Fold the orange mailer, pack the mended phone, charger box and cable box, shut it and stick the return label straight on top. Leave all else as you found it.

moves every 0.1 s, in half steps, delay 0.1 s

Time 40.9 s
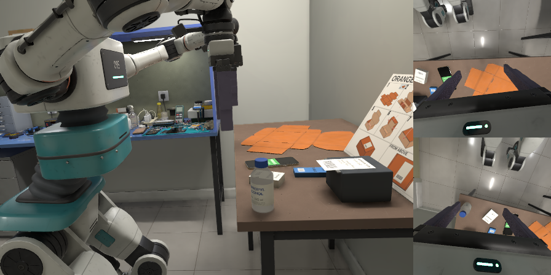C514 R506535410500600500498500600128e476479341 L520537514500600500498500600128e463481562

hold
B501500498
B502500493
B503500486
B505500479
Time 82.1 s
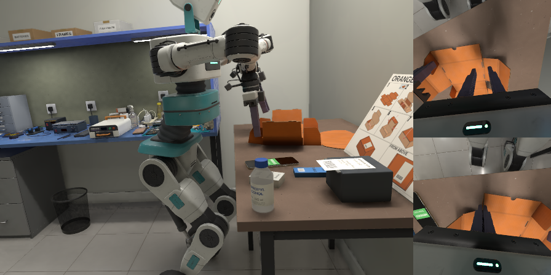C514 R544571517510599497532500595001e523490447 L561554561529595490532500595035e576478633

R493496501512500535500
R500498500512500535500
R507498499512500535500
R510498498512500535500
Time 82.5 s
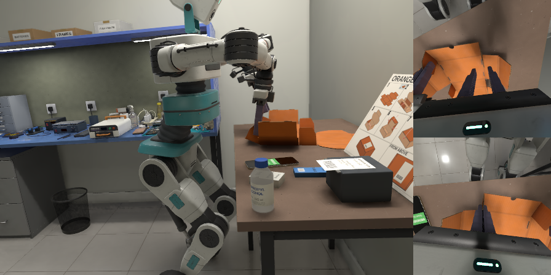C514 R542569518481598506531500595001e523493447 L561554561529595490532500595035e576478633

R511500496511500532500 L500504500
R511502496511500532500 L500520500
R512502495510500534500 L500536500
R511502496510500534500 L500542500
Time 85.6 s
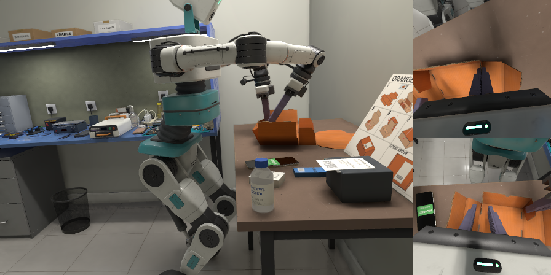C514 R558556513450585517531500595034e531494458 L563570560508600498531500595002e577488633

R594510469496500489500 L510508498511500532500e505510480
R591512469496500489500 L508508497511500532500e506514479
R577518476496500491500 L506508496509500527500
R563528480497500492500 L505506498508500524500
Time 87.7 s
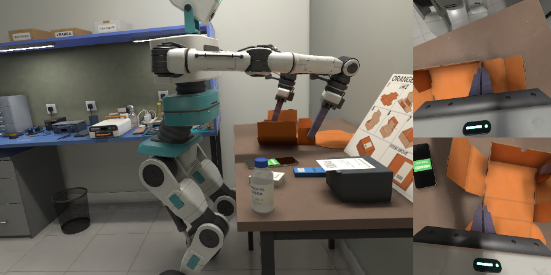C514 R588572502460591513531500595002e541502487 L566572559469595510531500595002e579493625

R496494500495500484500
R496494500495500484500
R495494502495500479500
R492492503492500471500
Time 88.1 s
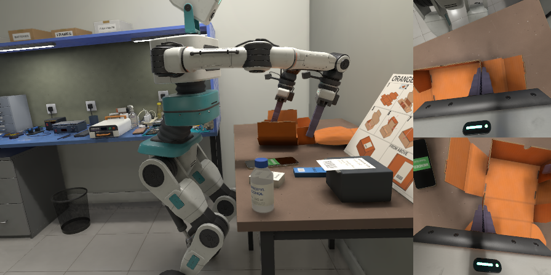C514 R587571503470595509531500595001e537497471 L567572559469595510531500595002e579493625

R489492504489500468500e466464434
R487492503488500465500e468462444
R488492501488500465500
R489494499488500465500 L502500496
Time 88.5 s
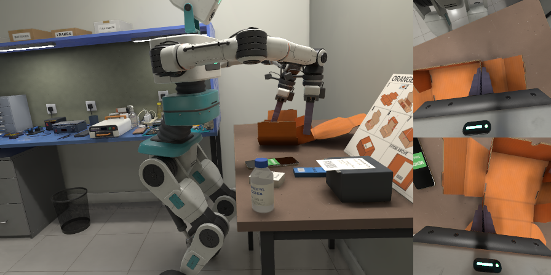C514 R585569504494600502531500595001e530490457 L567572559469595510531500595002e579493625

R491496496488500465500 L504500493
R491496491488498465500 L504500488
R492498489487498464500 L504500487
R493498487487500464500 L505500485
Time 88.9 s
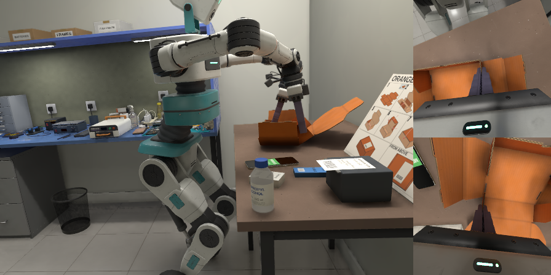C514 R583567503521598493531500595001e524485449 L567572557469595510531500595002e580493624

R493500487487500464500 L505500485
R493502487487500464500 L505500485
R493504487487500464500 L505500485
R494504486487500464500 L507500486
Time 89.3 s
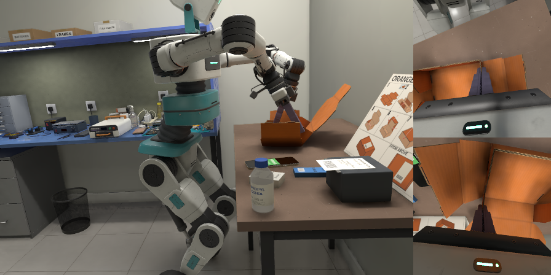C514 R581566501547587485531500595001e521484446 L568572554469594510532500595002e580493620

R492506485488502465500 L507500486
R494508486487502467500 L505500485
R496508487486502466500 L505500485
R495510488487502467500e529520532 L506500487
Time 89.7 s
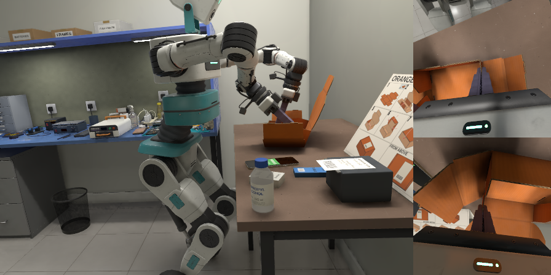C514 R578567499569569479530499595001e522489445 L570572551469595510532500595002e580494617

R492512494489502468500e560460581 L504500487
R495512488489502472500e575426631 L504500487
R499508488491502478500e558450625 L506502487
R501506489495502488500e527484567
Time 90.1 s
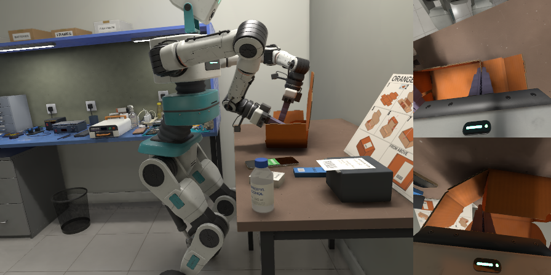C514 R577568498583549474531499595001e533485463 L571572548469594511532500595002e580494614

R501502494497502496500
R502502496
L500500500
hold
hold
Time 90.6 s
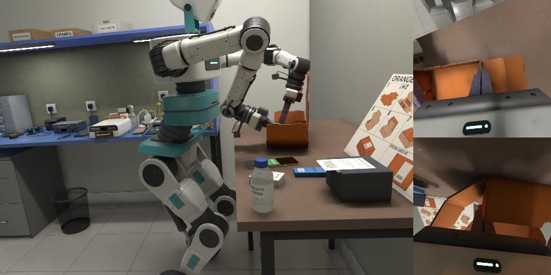C514 R576568496587541472531500595001e536483471 L571572547469595510531500595002e580494613

L500500500500500500528
hold
hold
hold
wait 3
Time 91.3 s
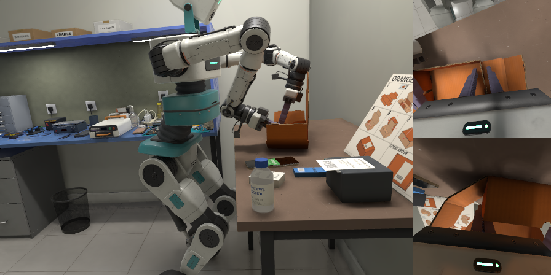C514 R576568496587541472531500595001e536483471 L571572547469595510531500595029e580494613

hold
L500490500499500497500
L500456500496500487500
L501424498492500476500
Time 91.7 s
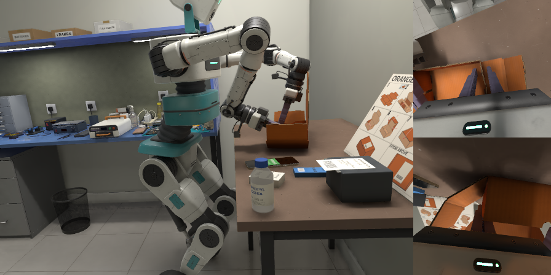C514 R576568496587541472531500595001e536483471 L571571547470595510531500595030e580493613

L500414500492498471500
L504422509490498475530
L524452532484498483500e485470575
L539480555479498489500e477492605
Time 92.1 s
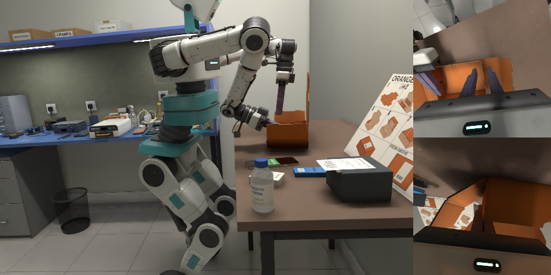C514 R576568496587541472531499595001e536483471 L571556547487599504531500595030e579482621

L546490565477498493500
L547490563477498493500
L547490563477498493500
L545488563477498493500
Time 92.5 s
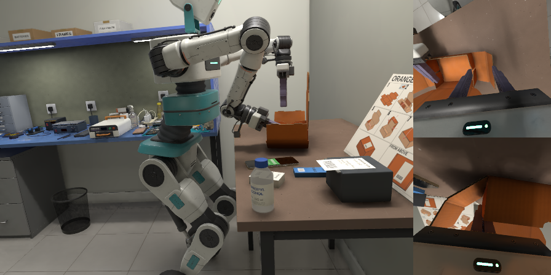C514 R576568496587541472531500595001e536483471 L580550559496599487529513595060e572483645

L544488560478498491500
L539490553481498493500
L522494531488498496500
L508498511
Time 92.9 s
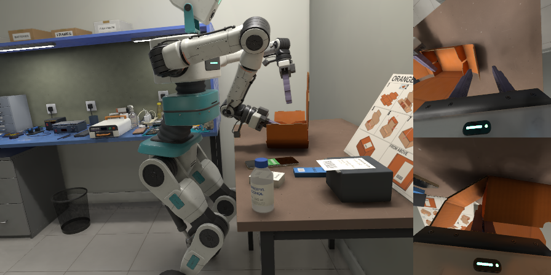C514 R576568496587541472531500595001e536483471 L591547574503595468529530591060e560488665

hold
hold
L493512483512502504480
L486522466523504507500
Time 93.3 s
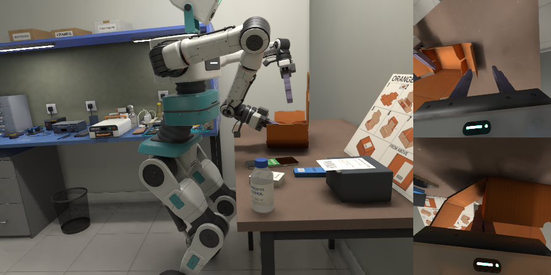C514 R576568496587541472531500595001e536483471 L592547575504594466529531590060e558489666

L484526461529504510500e560476416
L482528464527504509500e552482419
L487536469523502503500e541494427
L489548472519500498500
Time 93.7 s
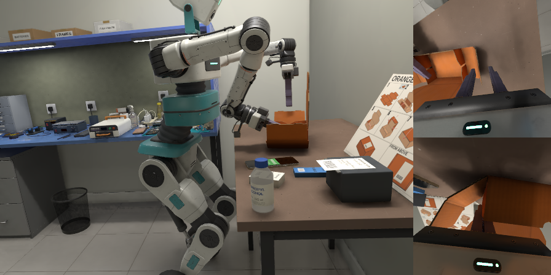C514 R576568496587541472531500595001e536483471 L588553568497599485531515594040e570485650

L493554474516500495500
L495550475514500494500
L496530485509500496500
hold
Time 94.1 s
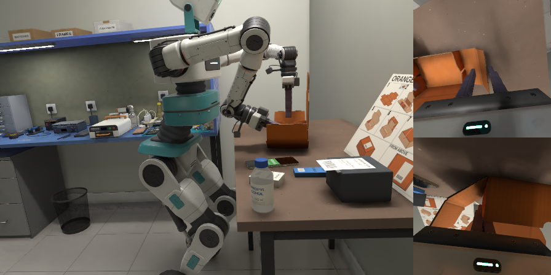C514 R576568496587541472531500595001e536483471 L586564562499600499531501595040e576487636

hold
L500500500498500499460
hold
hold
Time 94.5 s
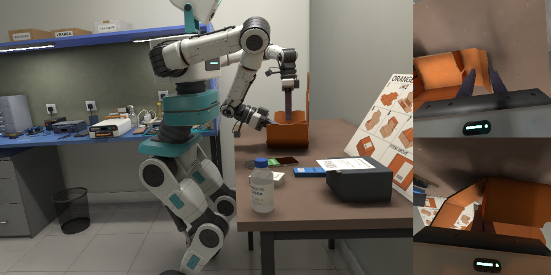C514 R576568496587541472531500595001e536483471 L586565561500600500531500595040e577487635

hold
hold
hold
hold
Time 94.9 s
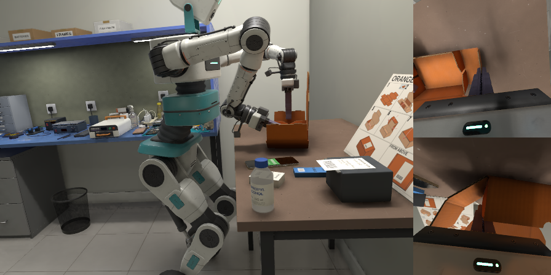C514 R576568497587541472531499595001e536483471 L586565561500600499531501595002e576487635

hold
L500500500502500501500
hold
L498498499
L496482489
L493466479
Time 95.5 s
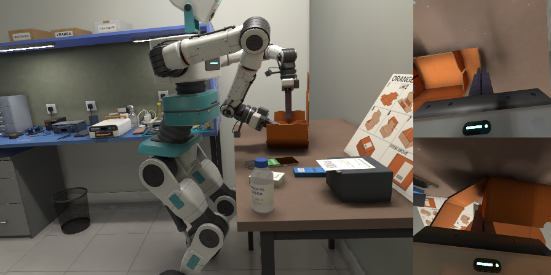C514 R576568497587541472531499595001e536483471 L586565561501600500531500595002e577487635

L490462471
L489466468
L488470465
L487476462
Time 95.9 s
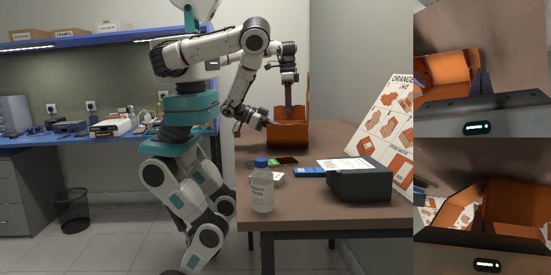C514 R576568496587541472531499595001e536483471 L584557555501600500530499595002e578483630

L487482460
L487488462
L492494476e502492479
L496498489e500494491
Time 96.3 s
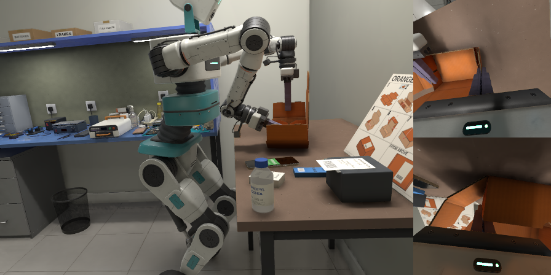C514 R576568496587541472531499595002e536483471 L581553547501600501530499595002e579481622

hold
L501502503
L509510527
L516520553499500502538
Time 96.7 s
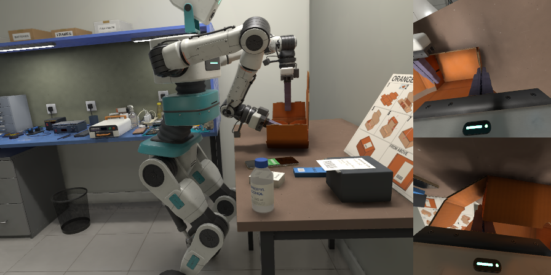C514 R576568496587541472532499595002e536483471 L581553546501600500530499595002e579480621

L517530555
L513532540
L507522521
L503504508
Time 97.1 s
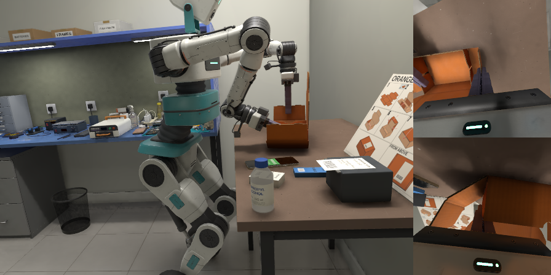C514 R576568496587541472531500595001e536483471 L584558557500600499530501595003e577484632

L502480505
L504458509
L504450513
L504452513498500499520
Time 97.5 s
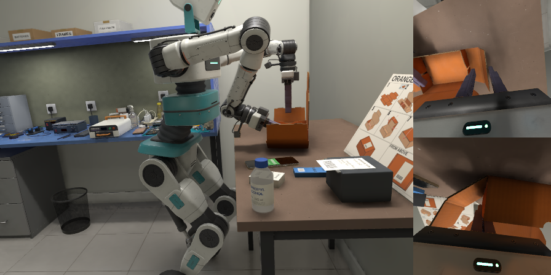C514 R576568496587541472531500595001e536483471 L585555559500600500530500595040e577483633

L510468525487500498500
L515486537477500497500e467508584
L519494543472498497500
L519492543471498499500
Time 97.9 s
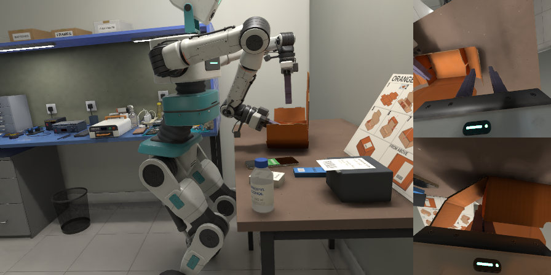C514 R576568496587541472531499595001e536483471 L587548563501600493530506595040e572482645

L518492540471498499500
L515494537474498498500
L509496522484500496500
L504498509494500499500
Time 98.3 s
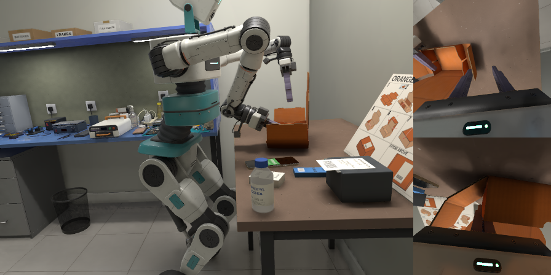C514 R576568496587541472531500595001e536483471 L591546573503595469529529591060e560487664

hold
hold
hold
L499536497
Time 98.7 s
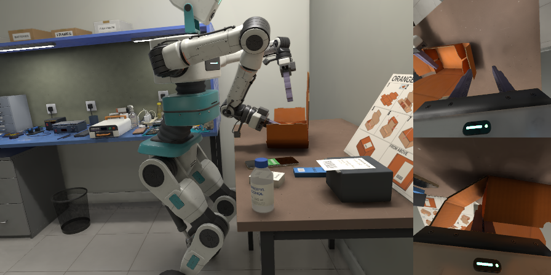C514 R576568496587541472531500595001e536483471 L591546574504594466529531590060e558488666

L497572492
L496586491
L496576489e507518495
L489528468494496495500e508506493
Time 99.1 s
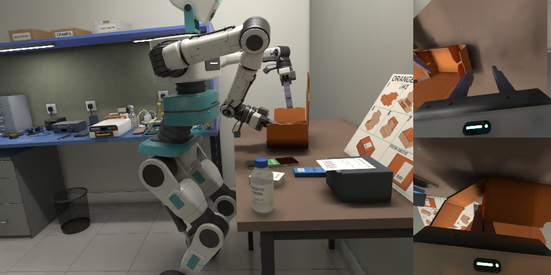C514 R576568496587541472531500595001e536483471 L591558573504594466529531590060e559492665

L482480446488494487518e508494488
L478472440487494487500
L480486441487494487500
L480500437486494488500
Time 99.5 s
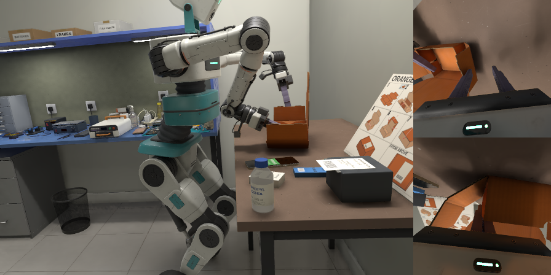C514 R576568496587541472531500595001e536482471 L588559563511591460529535589060e561492663

L478510431487496491500
L480518437488496492500
L482522446488494492473
L485512459491494491500
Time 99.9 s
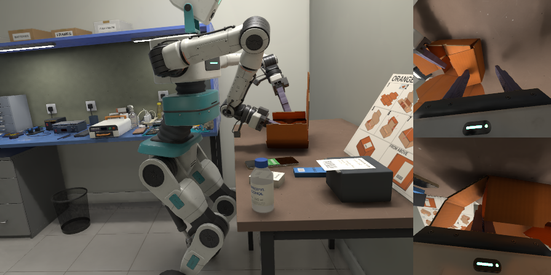C514 R576568496587541472531500595001e536482471 L583561549521586452528541587078e567495656

L488502470496496489465
L492500476504496487500
L495502484512496486500e528492449
L499502493510496489500
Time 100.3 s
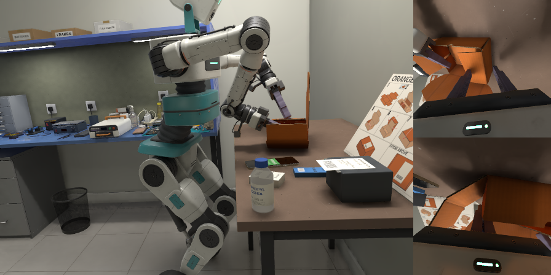C514 R576568496587541472531500595001e536482471 L580562542530582451528541587055e571498649

L499500497
hold
hold
L500512500513500491497
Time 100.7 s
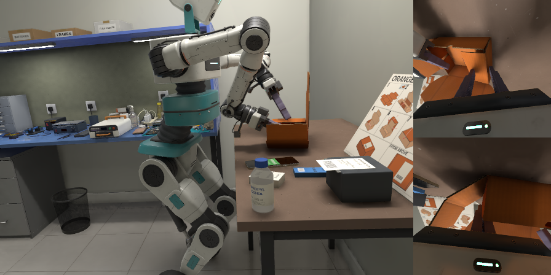C514 R576568496587541472531500595001e536483471 L580562541535582455528536589043e574497643

L500524500525498481491
L501534503529496477500
L502538505529496477485
L501538507525498477500
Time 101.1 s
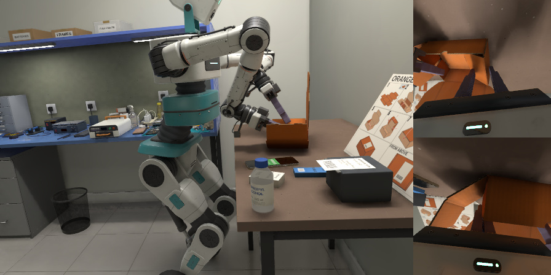C514 R576568496587541472531500595001e536483471 L580566541545583468530519593042e578497631

L501536507517500479495
L504524511511500487500
L504516515506500496476
L503508513504500500500
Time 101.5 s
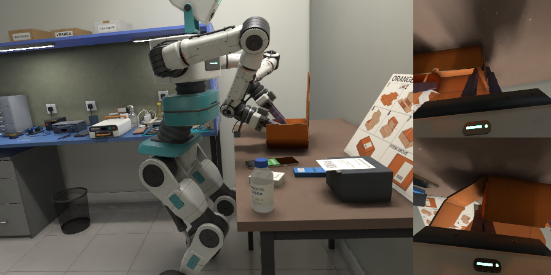C514 R576568496587541472531500595001e536483471 L580571542558579479531503595024e580500618

hold
hold
hold
hold
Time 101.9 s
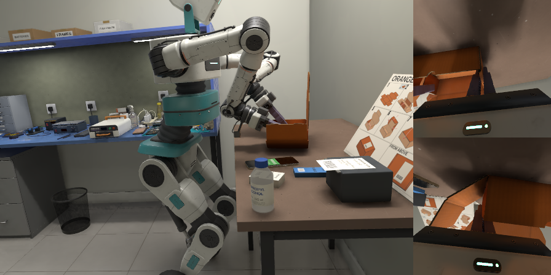C514 R576568496587541472531500595001e536483471 L581572544560578481531500595008e580500618

hold
R500500500500500500500
hold
hold
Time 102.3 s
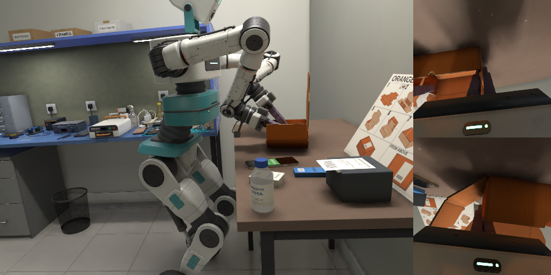C514 R576568496587541472531500595001e536483471 L581572544560578481531500595008e580500618

hold
R500500500
hold
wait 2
R500500500500500500520 L498500499
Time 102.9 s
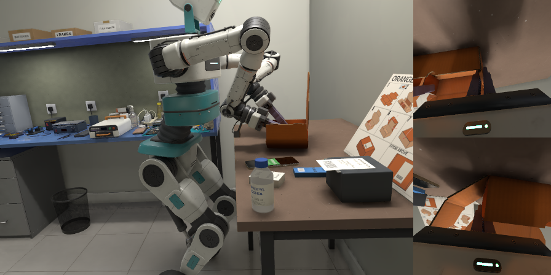C514 R576568496587541472531500595001e536483471 L581572544560578481531500595008e580500618

L498498499
hold
R500494500
R503458499 L500498500
